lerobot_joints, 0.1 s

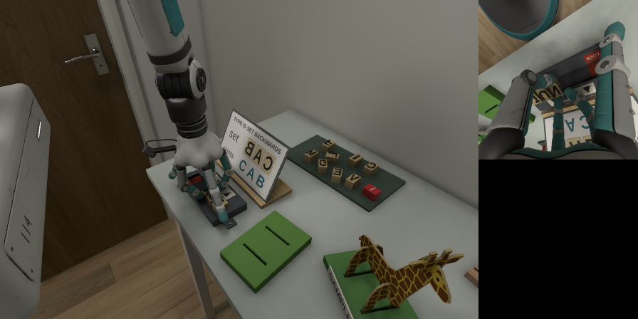R joints -34 43 126 -18 11 36, 388 201 38, 3 -5 -100, 97 26 2, 27, tips 0 -22 147, 100 -32 140, 12 16 145, -13 20 146, -100 -33 140. Torso joints 832. Base. Camera 267 -270 482, 31 73 -61, 89 -45 -7
{"j1.pos": -33.7, "j2.pos": 43.2, "j3.pos": 126.1, "j4.pos": -17.8, "j5.pos": 11.4, "j6.pos": 36.3, "grip.pos": 17, "thumb_x.pos": 0.0, "thumb_y.pos": -21.7, "thumb_z.pos": 146.6, "index_x.pos": 100.3, "index_y.pos": -32.5, "index_z.pos": 139.6, "middle_x.pos": 11.6, "middle_y.pos": 15.8, "middle_z.pos": 145.3, "ring_x.pos": -13.4, "ring_y.pos": 19.7, "ring_z.pos": 146.3, "little_x.pos": -100.4, "little_y.pos": -32.5, "little_z.pos": 139.6, "t1.pos": 831.9, "forward.pos": 0.0, "left.pos": 0.0, "turn_left.pos": 0.0}

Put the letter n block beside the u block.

{"j1.pos": -33.1, "j2.pos": 43.1, "j3.pos": 126.4, "j4.pos": -18.4, "j5.pos": 11.2, "j6.pos": 36.3, "grip.pos": 8, "thumb_x.pos": 0.0, "thumb_y.pos": -18.1, "thumb_z.pos": 145.0, "index_x.pos": 104.6, "index_y.pos": -34.0, "index_z.pos": 136.5, "middle_x.pos": 12.3, "middle_y.pos": 16.4, "middle_z.pos": 145.4, "ring_x.pos": -11.9, "ring_y.pos": 16.2, "ring_z.pos": 144.6, "little_x.pos": -104.7, "little_y.pos": -34.0, "little_z.pos": 136.5, "t1.pos": 831.9, "forward.pos": 0.0, "left.pos": 0.0, "turn_left.pos": 0.0}
